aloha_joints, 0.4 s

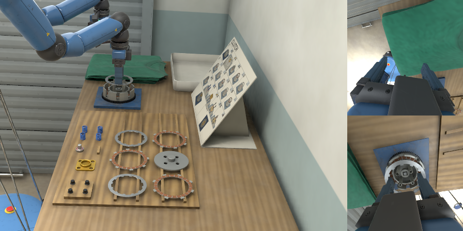R joints -29 28 73 0 -101 50, 537 38 96, 0 0 -100, -36 -93 0, 65. L joints 16 24 86 0 -111 30, 553 352 137, 0 0 -100, 72 -70 0, 94. Torso joints 735. Base. Camera 43 -1519 777, 38 80 -46, 91 -40 7
[0.279, 0.422, 1.507, -0.003, -1.930, 0.521, 1.00, -0.507, 0.489, 1.271, 0.000, -1.756, 0.874, 0.69, 0.735, 0.000, 0.000, 0.000]

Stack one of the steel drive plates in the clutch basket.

[0.279, 0.422, 1.507, -0.003, -1.931, 0.521, 1.00, -0.507, 0.487, 1.192, 0.000, -1.675, 0.873, 0.72, 0.735, 0.000, 0.000, 0.000]
